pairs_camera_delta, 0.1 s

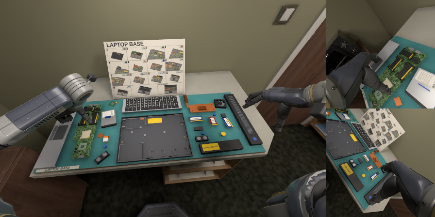R 329 25 467, 1 65 76, -52 -65 56, 96, tips 15 -12 123, 21 106 124, 4 106 125, -13 107 122, -28 104 102. L -364 46 597, 0 66 76, 98 16 -14, 96, tips 15 9 124, 24 -102 126, 6 -104 125, -10 -41 66, -22 -39 59. Base. Camera 1430, 0 -65 -76

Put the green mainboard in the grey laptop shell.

R: position x=+0 y=+0 z=+0 thumb thumb_x=+0 thumb_y=+0 thumb_z=+0 | L: position x=+3 y=-2 z=+27 rotation rx=-0.1 ry=-9.1 rz=-10.6 thumb thumb_x=+0 thumb_y=+0 thumb_z=+0 index index_x=+0 index_y=-2 index_z=+0 middle middle_x=+0 middle_y=+0 middle_z=+0 ring ring_x=+0 ring_y=+0 ring_z=+0 little little_x=+0 little_y=+0 little_z=+0 | base forward=+0 left=+0 turn_left=+0.0
